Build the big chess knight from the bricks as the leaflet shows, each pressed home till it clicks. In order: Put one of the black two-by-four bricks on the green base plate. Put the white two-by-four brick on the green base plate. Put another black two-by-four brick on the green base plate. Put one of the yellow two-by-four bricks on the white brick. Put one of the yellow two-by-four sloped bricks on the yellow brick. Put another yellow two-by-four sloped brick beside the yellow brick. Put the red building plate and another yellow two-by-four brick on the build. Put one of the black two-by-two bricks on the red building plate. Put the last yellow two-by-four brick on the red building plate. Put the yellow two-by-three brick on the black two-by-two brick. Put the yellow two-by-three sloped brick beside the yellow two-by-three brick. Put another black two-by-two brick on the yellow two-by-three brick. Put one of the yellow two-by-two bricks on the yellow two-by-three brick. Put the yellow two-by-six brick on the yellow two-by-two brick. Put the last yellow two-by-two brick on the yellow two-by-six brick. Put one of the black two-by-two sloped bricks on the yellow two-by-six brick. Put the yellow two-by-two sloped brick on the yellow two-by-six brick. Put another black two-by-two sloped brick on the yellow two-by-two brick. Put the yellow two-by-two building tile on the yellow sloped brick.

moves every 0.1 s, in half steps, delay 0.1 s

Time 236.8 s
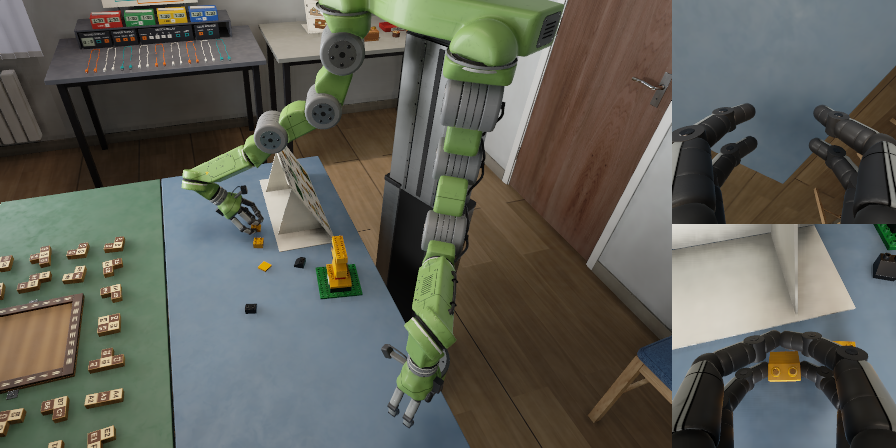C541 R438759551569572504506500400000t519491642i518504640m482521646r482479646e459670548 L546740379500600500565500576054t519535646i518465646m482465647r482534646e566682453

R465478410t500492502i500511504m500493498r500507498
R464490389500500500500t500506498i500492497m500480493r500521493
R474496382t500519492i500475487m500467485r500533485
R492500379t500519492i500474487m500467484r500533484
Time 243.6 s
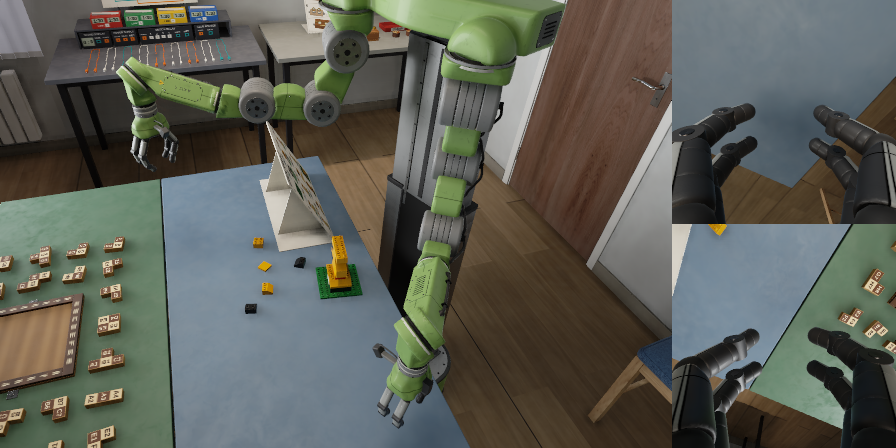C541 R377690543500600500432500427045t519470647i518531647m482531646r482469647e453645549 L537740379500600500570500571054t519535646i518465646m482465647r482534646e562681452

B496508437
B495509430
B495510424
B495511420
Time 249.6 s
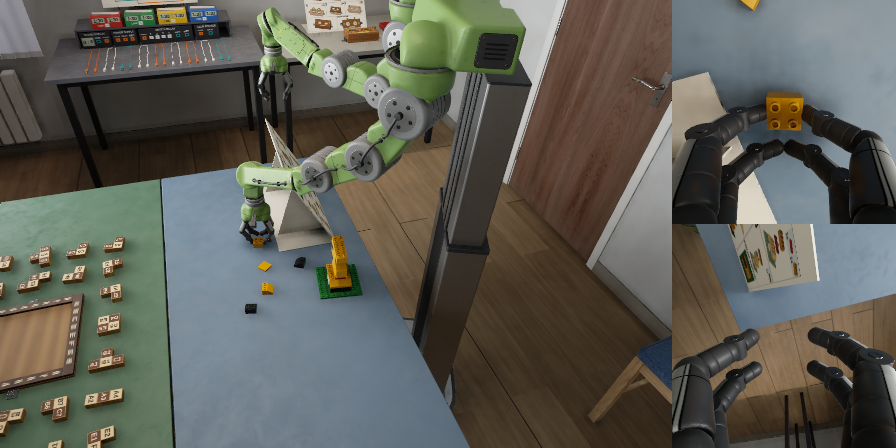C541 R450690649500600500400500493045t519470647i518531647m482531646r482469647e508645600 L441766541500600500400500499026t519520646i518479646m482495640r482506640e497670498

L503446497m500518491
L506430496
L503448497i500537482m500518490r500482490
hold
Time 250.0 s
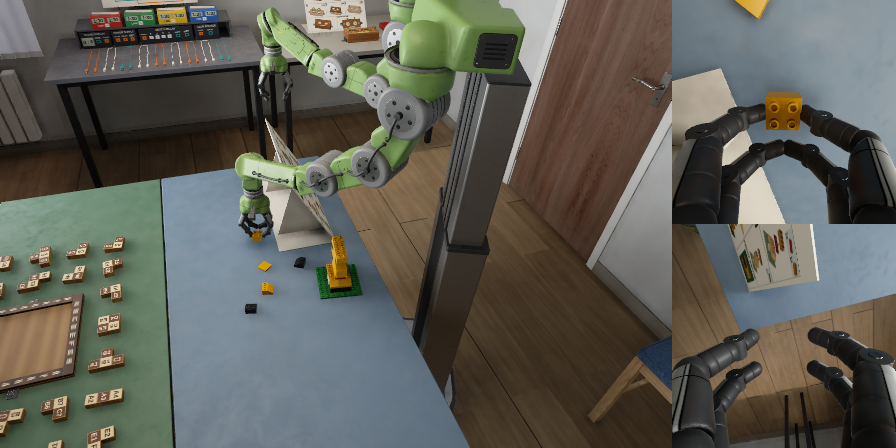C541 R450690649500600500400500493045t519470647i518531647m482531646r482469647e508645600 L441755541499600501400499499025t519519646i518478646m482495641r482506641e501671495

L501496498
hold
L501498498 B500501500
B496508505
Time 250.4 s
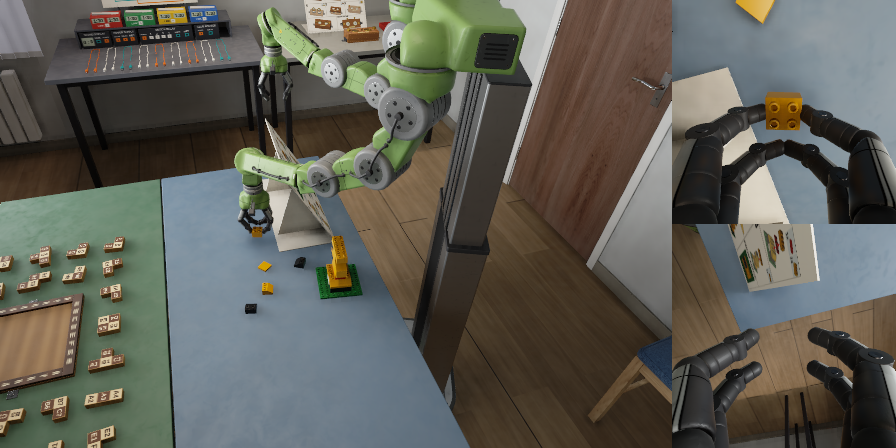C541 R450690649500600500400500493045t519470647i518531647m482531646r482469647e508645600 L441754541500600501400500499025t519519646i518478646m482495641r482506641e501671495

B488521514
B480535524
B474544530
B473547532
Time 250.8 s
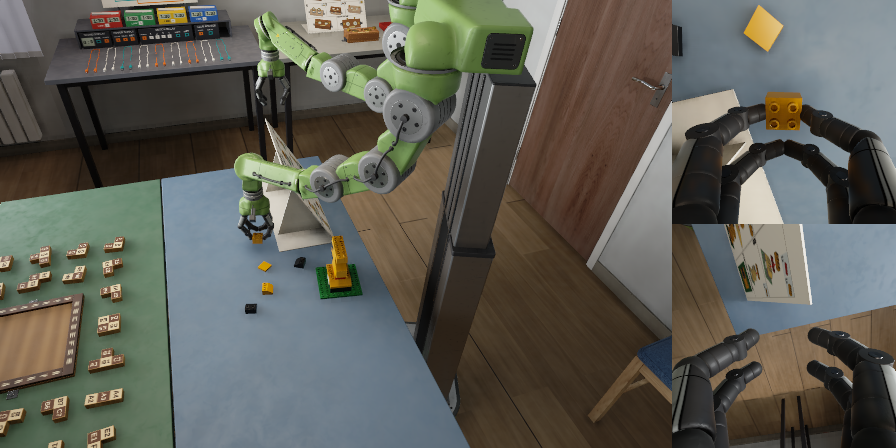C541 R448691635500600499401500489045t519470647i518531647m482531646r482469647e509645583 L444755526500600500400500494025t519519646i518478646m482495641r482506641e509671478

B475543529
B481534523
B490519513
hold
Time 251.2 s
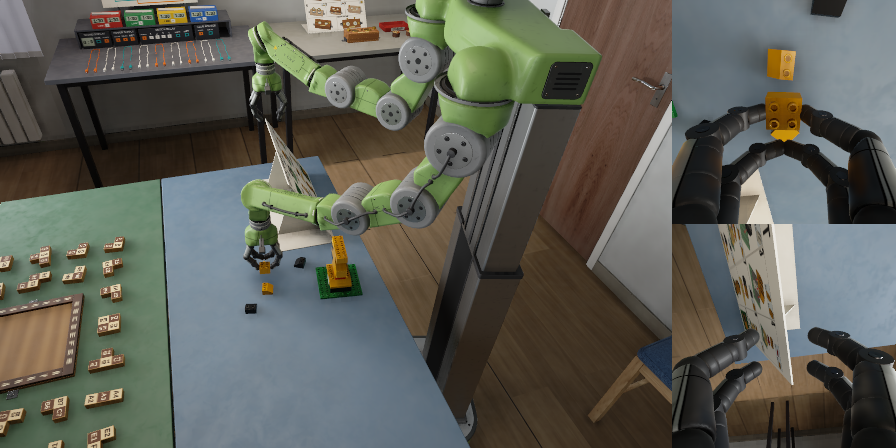C541 R448688603500600501402500481045t519470647i518531647m482531646r482469647e510645564 L453754495500600502401500487025t519519646i518478646m482495641r482506641e517671459

hold
hold
hold
hold
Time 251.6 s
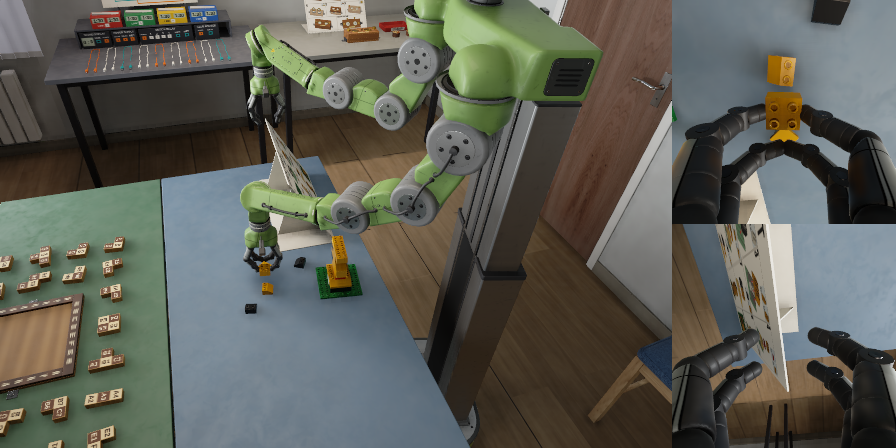C541 R446692608501600499402501481045t519470647i518531647m482531646r482469647e510645565 L451755499500600500401500487025t519519646i518478646m482495641r482506641e516671460

hold
hold
hold
hold
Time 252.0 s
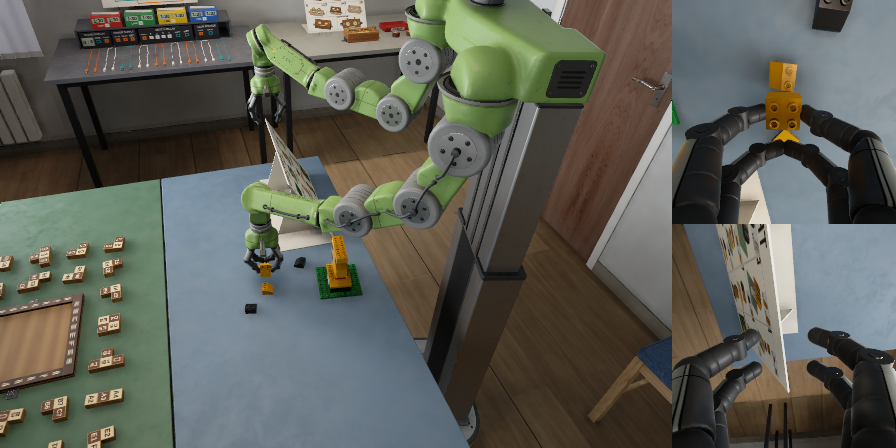C541 R448689604500600500402500481045t519470647i518531647m482531646r482469647e510645564 L452754496500600501401500487025t519519646i518478646m482495641r482506641e517671459

hold
L518474502
L542450501
L572434505
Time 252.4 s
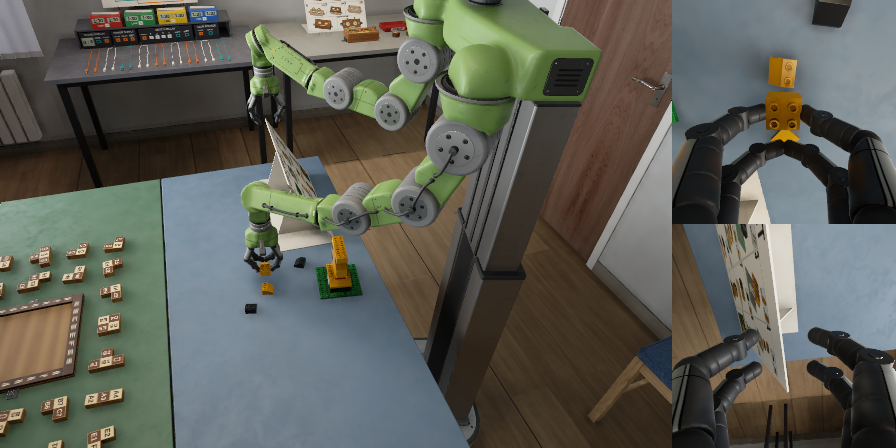C541 R446691606501600500402500481045t519470647i518531647m482531646r482469647e510645565 L453751498500600500401500487025t519519646i518478646m482495641r482506641e521672458

L597428512
L610426518499498497500
L613430521
L613434521
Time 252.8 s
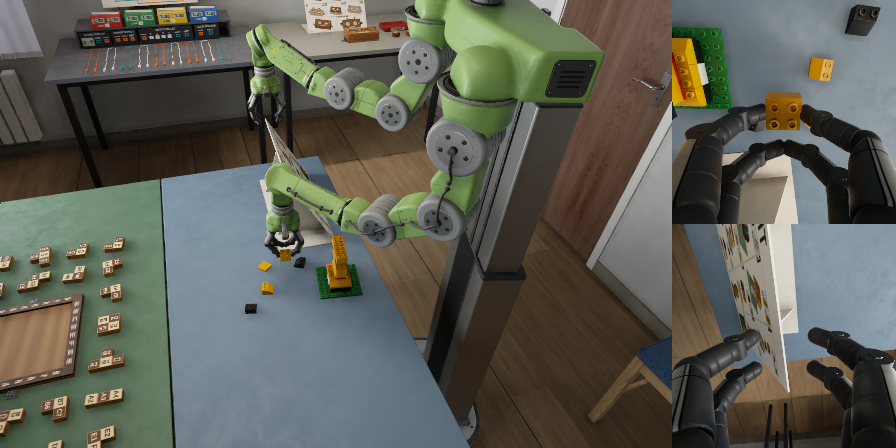C541 R447690605500600500402500481045t519470647i518531647m482531646r482469647e510645565 L473736501499600501401499486025t519519646i518479646m482495641r482506641e537675453

L614440519
L614448519499498497500
L606460517
L585482512
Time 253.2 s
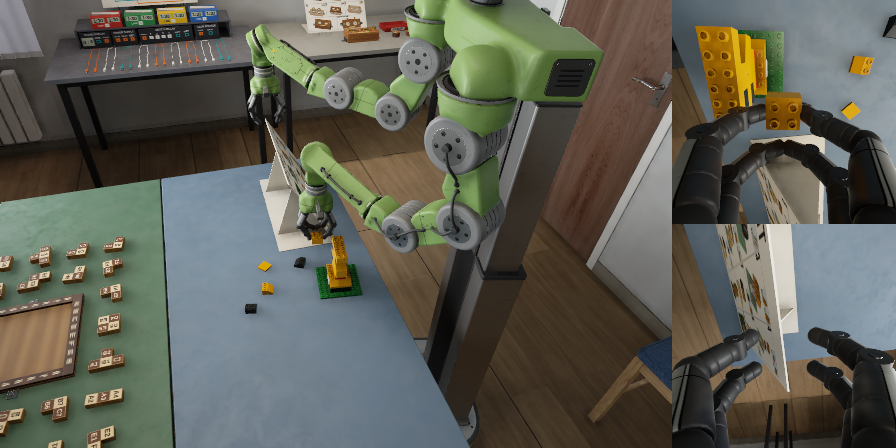C541 R447690606500600500402500481045t519470647i518531647m482531646r482469647e510645565 L495725505499600500401499485025t519519646i518478646m482495641r482506641e549675448

L557502506
L528508503
L510504501
hold
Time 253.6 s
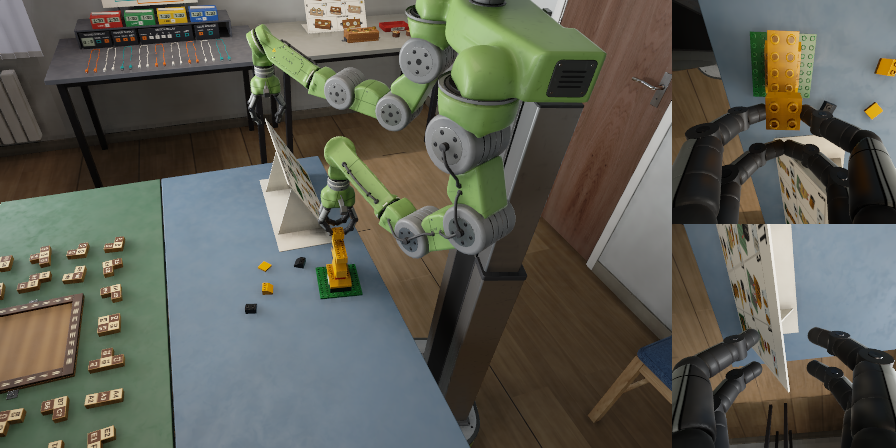C541 R447690606500600500402500481045t519470647i518531647m482531646r482469647e510645565 L505724506500600500401500485025t519519646i518479646m482495641r482506641e552675446

hold
hold
hold
L504500495
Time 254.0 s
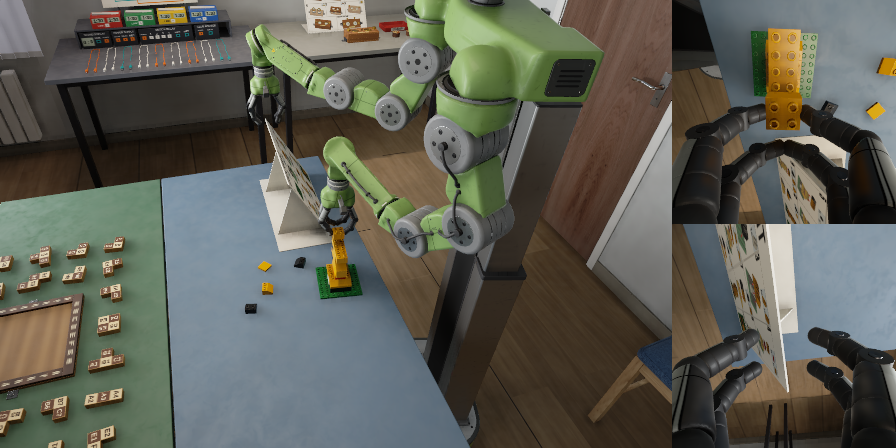C541 R447690606500600500402500481045t519470647i518531647m482531646r482469647e510645565 L505725506500600500401500485025t519519646i518479646m482495641r482506641e552675446

L504500495
L503500497
hold
hold
L505502485
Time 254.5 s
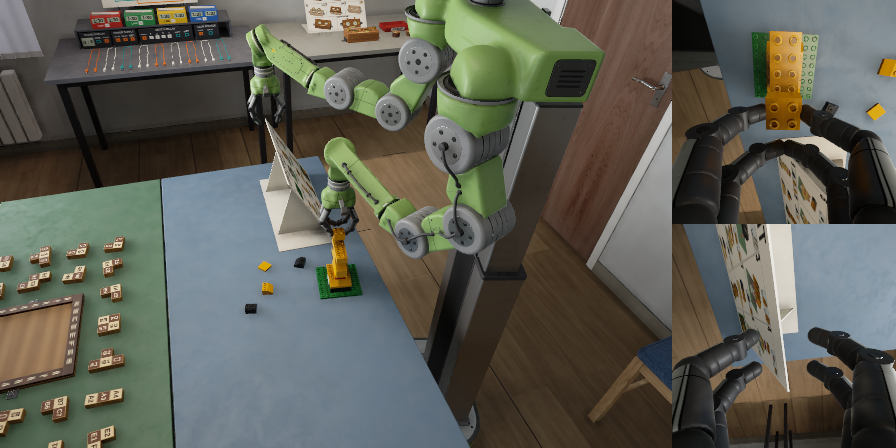C541 R447690606500600500402500481045t519470647i518531647m482531646r482469647e510645565 L505725506500600500401500485025t519519646i518479646m482495641r482506641e552675446

L506506470
L506512468
L506516477
L504514487
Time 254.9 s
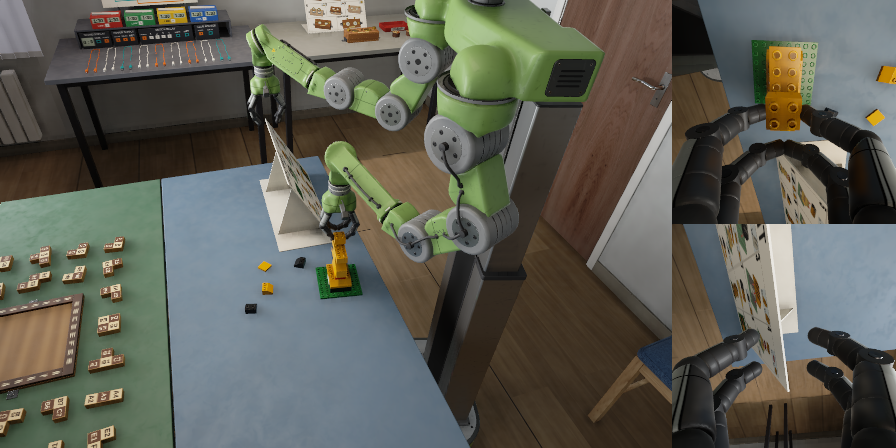C541 R447690606500600500402500481045t519470647i518531647m482531646r482469647e510645565 L506727501500600500401500485025t519519646i518479646m482495641r482506641e555677442

L501510496
L500506500
L503506499
hold
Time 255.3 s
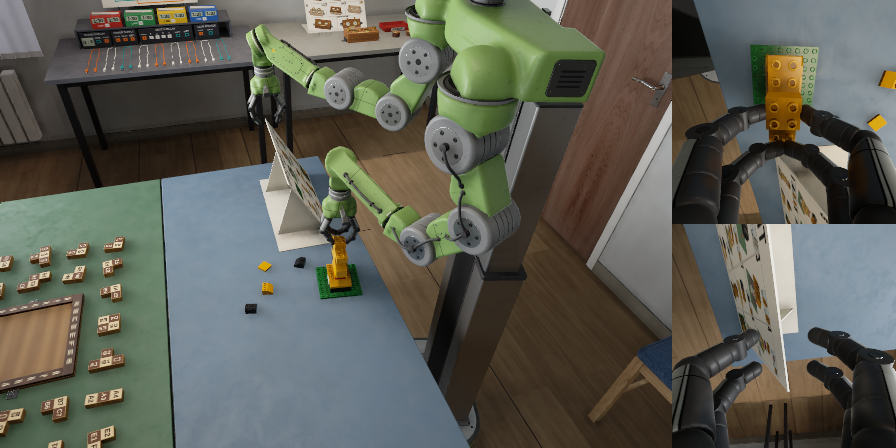C541 R447690606500600500402500481045t519470647i518531647m482531646r482469647e510645565 L506729501500600500401500485025t519519646i518479646m482495641r482506641e555677442

hold
hold
L501506496506500502500
L502512494514500503500
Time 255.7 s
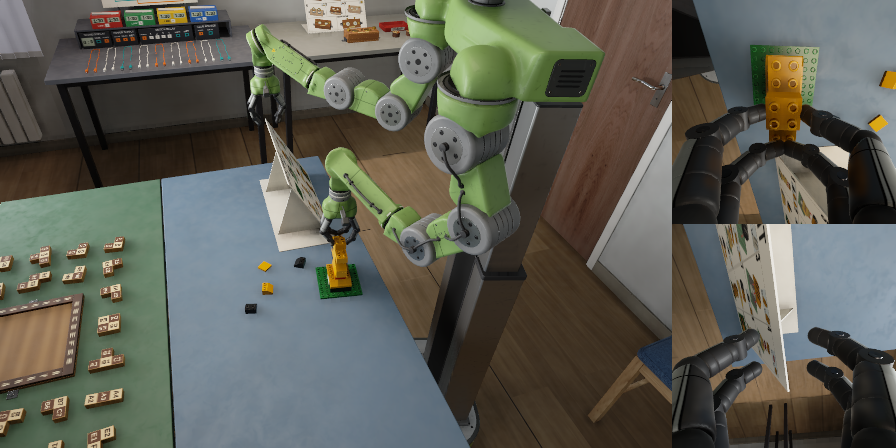C541 R447690606500600500402500481045t519470647i518531647m482531646r482469647e510645565 L506729501500600500401500485025t519519646i518478646m482495641r482506641e555678441

L504516493520500503500
L504520493522500503500
L504518493516500503500
L504518495506500500500
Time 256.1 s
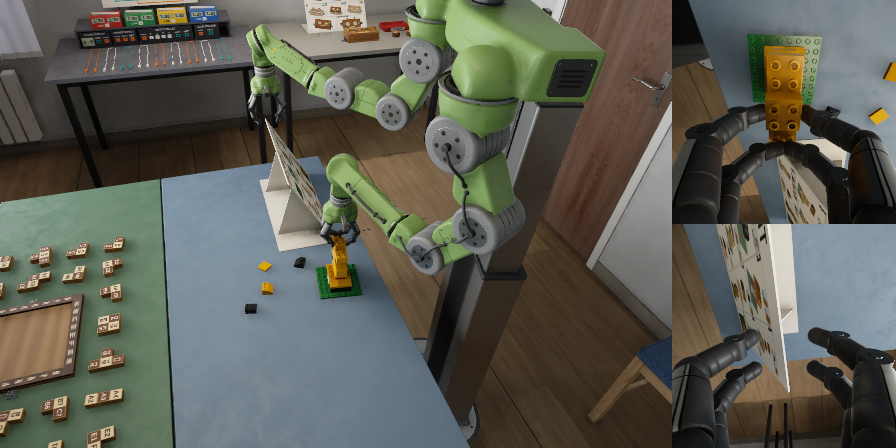C541 R447690605500600500402500481045t519470647i518531647m482531646r482469647e510645565 L506730500498599513401500485025t519519646i518479646m482495641r482506641e560680436

hold
hold
L503510499484500497500t500481493i500528489m500514493r500486493
L501502503472500495500t500493498i500510498m500505498r500495498
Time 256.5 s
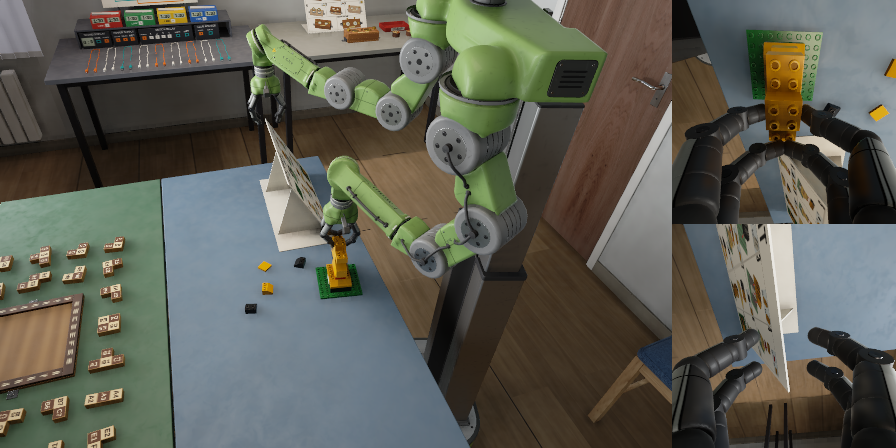C541 R447690606500600500402500481045t519470647i518531647m482531646r482469647e510645565 L506730500498599513401500485025t519519646i518479646m482495641r482506641e558679437

L501500503478500497500t500501500i500500501m500499500r500501500
Li500499500m500499500r500501500
Lt500502500i500499500m500498500r500501500
L503500497500500500500t500502500i500499500m500498500r500502500
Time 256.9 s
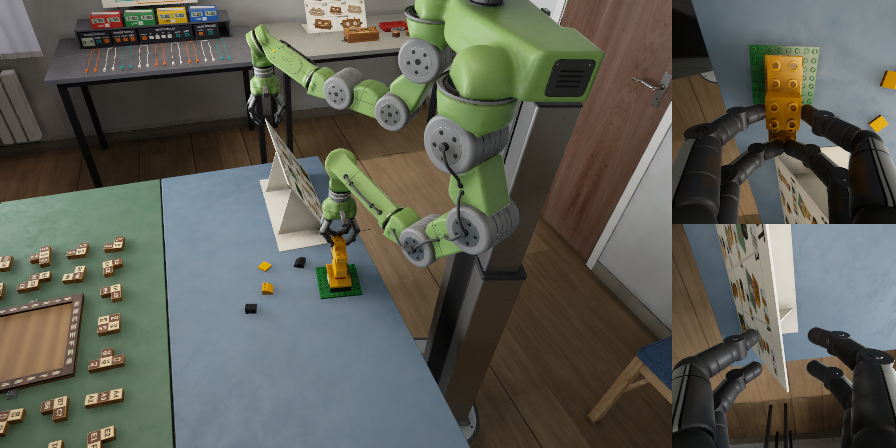C541 R447690606500600500402500481045t519470647i518531647m482531646r482469647e510645565 L506730501500600500401500485030t519521646i518476647m482493642r482508642e555678441

Lt500505499i500495499m500492501r500508501
Lt500513499i500489499m500480503r500519503
Lt500513500i500488500m500477504r500523504
Lt500508500i500492500m500480503r500519503
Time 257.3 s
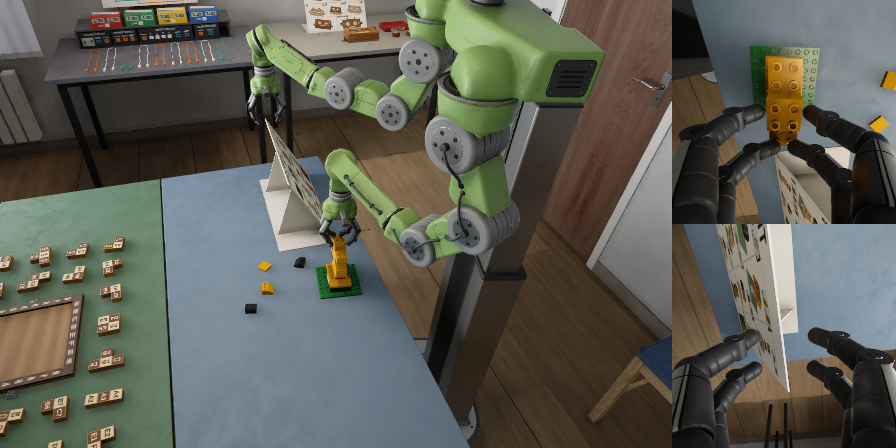C541 R447690606500600500402500481045t519470647i518531647m482531646r482469647e510645565 L506730501500600500401500485045t519530646i518470646m482482644r482519644e555678442

Lt500502501i500497501m500488502
L500500500r500506501
hold
hold
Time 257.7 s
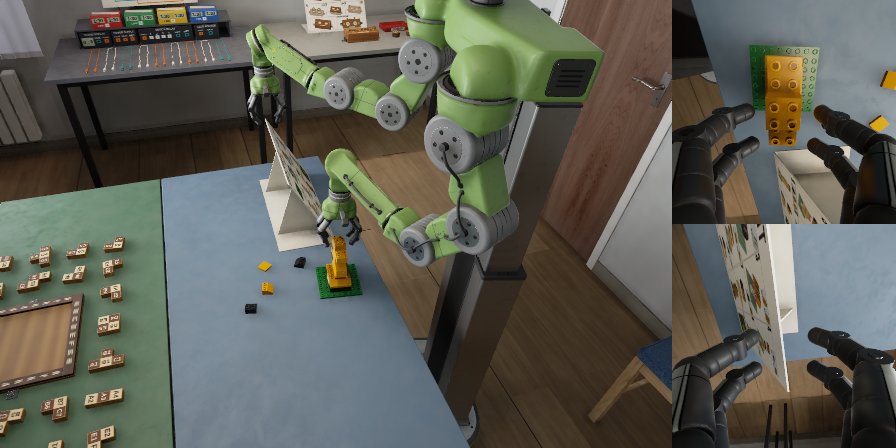C541 R447690606500600500402500481045t519470647i518531647m482531646r482469647e510645565 L506730501500600500401500485055t519535647i518464647m482466647r482534646e555678442

Lm500499500
hold
L503488499t500503500i500497500m500496500r500503500
L503468499
L492452493r500503500
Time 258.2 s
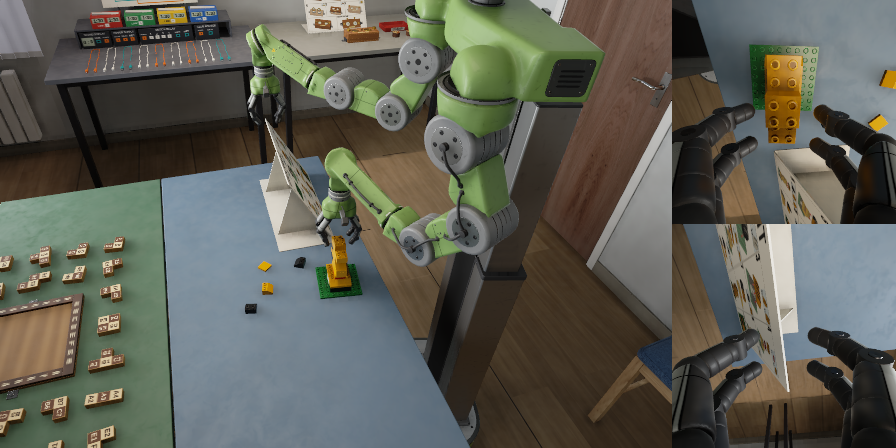C541 R447690606500600500402500481045t519470647i518531647m482531646r482469647e510645565 L506727501500600500401500485058t519537647i518463647m482464647r482536647e554677442

L475448485500502500500
L450462473
L418492460500504500500
L398518451500506500500
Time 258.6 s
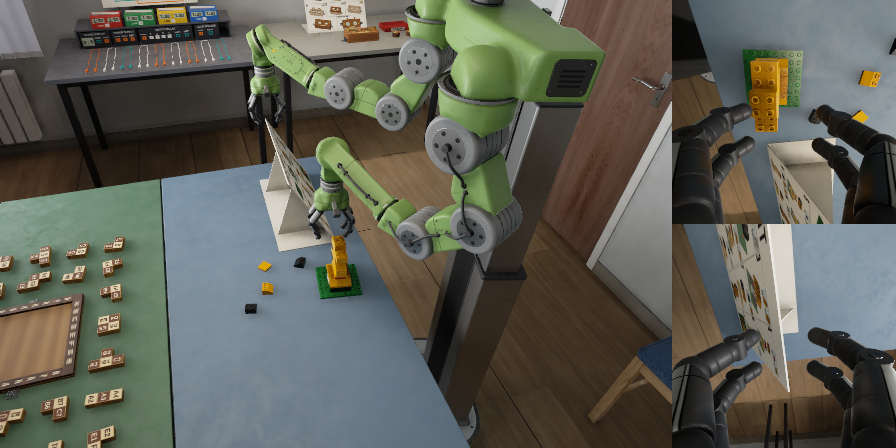C541 R447690606500600500402500481045t519470647i518531647m482531646r482469647e510645565 L496721496500600500401500487060t519538647i518462647m482462647r482538647e551674444

L393530447500506500500
L395538448499504502500
L397542449499504502500
L401548450499506502500
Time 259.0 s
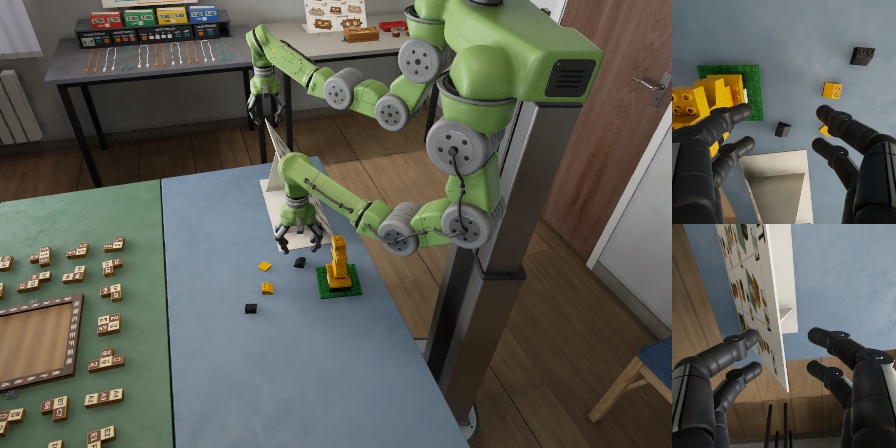C541 R447690606500600500402500481045t519470647i518531647m482531646r482469647e510645565 L473728486501600500400501490060t519538647i518462647m482462647r482538647e539674447

L404552453
L406562454501504504500
L409570457501504504500
L422578461501504504500
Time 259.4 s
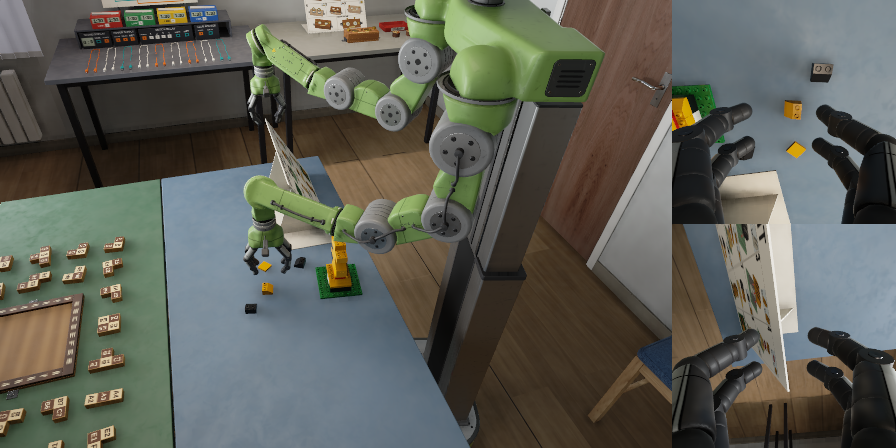C541 R447690606500600500402500481045t519470647i518531647m482531646r482469647e510645565 L454741477502600500400502494060t519538647i518462647m482462647r482538647e525673449

L439582469
L461576478501502504500
L479562489
L493540496
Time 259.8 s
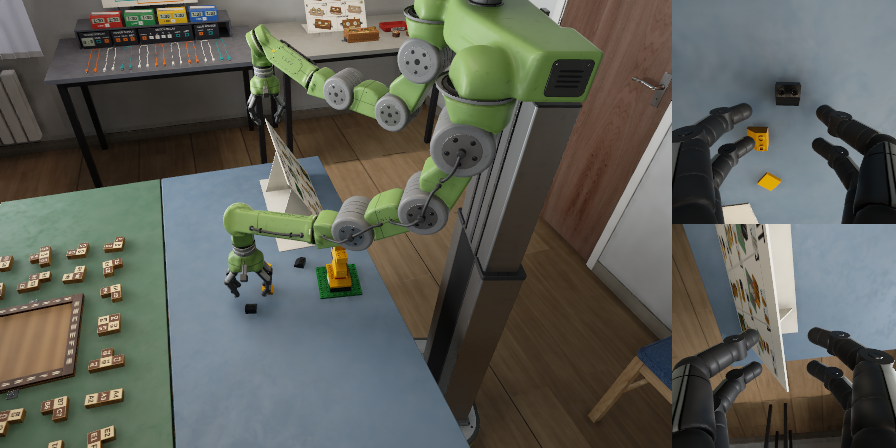C541 R447690606500600500402500481045t519470647i518531647m482531646r482469647e510645565 L444756472501600500400501496060t519538647i518462647m482462647r482538647e514672449

L501518498
hold
hold
L502500501
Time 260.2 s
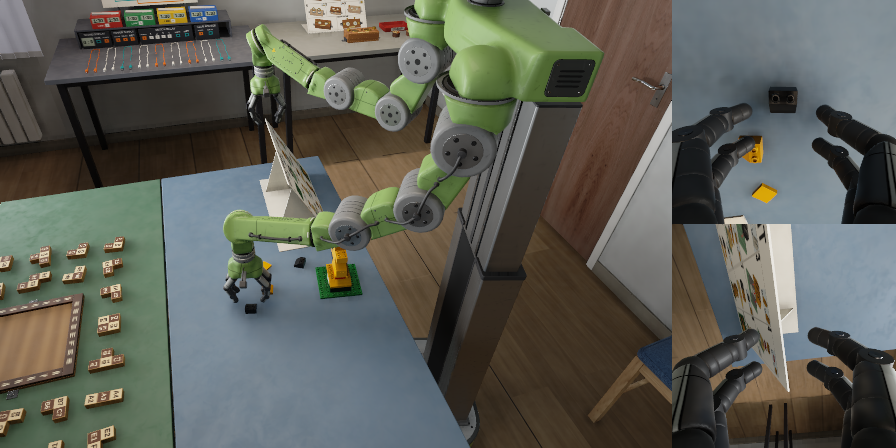C541 R447690606500600500402500481045t519470647i518531647m482531646r482469647e510645565 L443759472500600500400500495060t519538647i518462647m482462647r482538647e514673449

hold
hold
L504518499t500494500i500506500m500506500r500494500
L505536497500498500500t500489500i500511500m500511500r500489500
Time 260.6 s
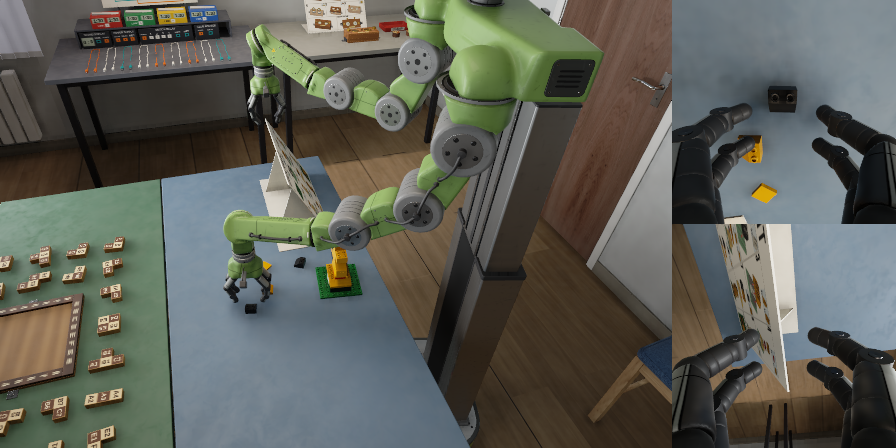C541 R447690606500600500402500481045t519470647i518531647m482531646r482469647e510645565 L443760472500600500400500495059t519537647i518462647m482463647r482537647e513673450

L505540497t500488500i500512500m500512500r500488500
L503528499t500488500i500513500m500512500r500488500
L503514499t500496499i500506499m500505499r500495499
Lt500488496i500517494m500517495r500483495
